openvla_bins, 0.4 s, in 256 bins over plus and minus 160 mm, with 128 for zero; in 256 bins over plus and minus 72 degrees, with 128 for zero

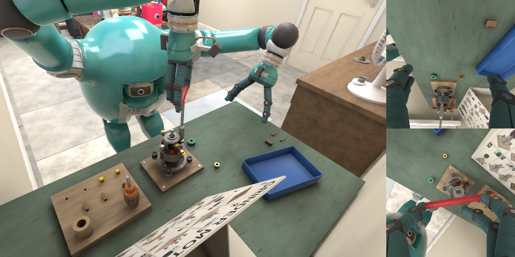R -29 -86 526, -6 78 62, -25 59 -77, 74, tips 0 -50 145, 12 56 146, -12 26 145. L 175 -70 712, -39 85 36, 63 53 -57, 126, tips 0 75 145, 12 -74 147, -12 -74 147. Base. Camera 526, 7 -76 -65

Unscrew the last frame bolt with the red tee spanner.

127 130 127 131 92 97 120 128 128 128 128 128 128 128 128 128 128 128 128 128 128 128 255 128 128 128 128 128 128 128 128 128 128 128 128
